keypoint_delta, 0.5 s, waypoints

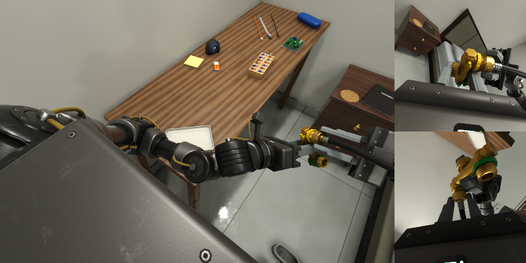R 279 385 259, -85 12 52, -35 62 -70, 30. L 279 442 279, 96 13 26, 28 -64 -71, 36. Camera 644, 0 81 59, 100 0 0

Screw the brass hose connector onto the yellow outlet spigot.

R450527455601476564600415618 L500500500490521526510475475
